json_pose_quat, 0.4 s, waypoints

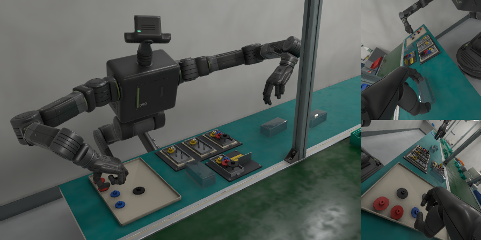R 538 -355 34, 0 1 -100, 12 99 1, 7, tips 17 32 106, 18 63 108, 6 44 74, -10 40 66, -21 39 59. L 502 379 121, 0 0 -100, -17 99 0, 59, tips 15 -10 125, 24 -84 125, 6 -84 125, -10 -40 66, -21 -39 60. Base. Camera 1400 -604 661, -78 46 -43, 54 84 -7
{"right": {"position": [0.538, -0.355, 0.034], "rotation": [0.002, -0.061, -0.998, -0.003], "gripper": 0.007, "thumb": [0.017, 0.032, 0.106], "index": [0.018, 0.063, 0.108], "middle": [0.006, 0.044, 0.074], "ring": [-0.010, 0.040, 0.066], "little": [-0.021, 0.039, 0.059]}, "left": {"position": [0.502, 0.379, 0.121], "rotation": [0.000, 0.085, -0.996, 0.002], "gripper": 0.059, "thumb": [0.015, -0.010, 0.125], "index": [0.024, -0.084, 0.125], "middle": [0.006, -0.084, 0.125], "ring": [-0.010, -0.040, 0.066], "little": [-0.021, -0.039, 0.060]}, "base": [0.000, 0.000, 0.000]}

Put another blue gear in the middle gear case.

{"right": {"position": [0.543, -0.357, 0.004], "rotation": [-0.001, -0.061, -0.998, 0.002]}, "left": {"position": [0.502, 0.380, 0.121], "gripper": 0.060, "thumb": [0.015, -0.009, 0.125]}}
